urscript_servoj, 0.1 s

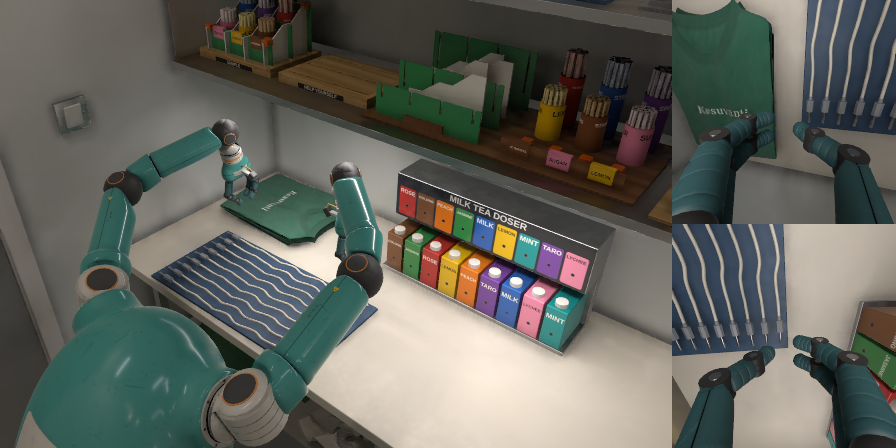R joints 132 32 -76 53 97 -102 49, 619 -28 145, 5 -7 -100, 100 2 5, 19, tips 0 -18 146, 12 18 146, -12 18 146. L joints 119 79 -70 72 91 -95 19, 632 397 156, 22 7 -97, -97 5 -22, 19, tips 0 19 145, 12 -18 146, -12 -18 146. Torso joints 369. Base. Camera -341 -795 1060, 63 54 -55, 65 -76 0
servoj([2.3019, 0.5555, -1.3263, 0.9175, 1.6862, -1.7868, 0.8509]) # right
rq_move(216) # right
set_thumb([0.000, -0.018, 0.146]) # right
set_index([0.012, 0.018, 0.146]) # right
set_middle([-0.012, 0.018, 0.146]) # right
servoj([2.0723, 1.3711, -1.2238, 1.2605, 1.5812, -1.6549, 0.3262]) # left
rq_move(216) # left
set_thumb([0.000, 0.019, 0.145]) # left
set_index([0.012, -0.018, 0.146]) # left
set_middle([-0.012, -0.018, 0.146]) # left
set_torso([0.369])
set_base([0.000, 0.000, 0.0000])

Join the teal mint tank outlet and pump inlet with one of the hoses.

set_thumb([0.000, -0.019, 0.146]) # right
set_index([0.012, 0.018, 0.147]) # right
set_middle([-0.012, 0.018, 0.147]) # right
servoj([2.0694, 1.3400, -1.2156, 1.1676, 1.5955, -1.7629, 0.3110]) # left
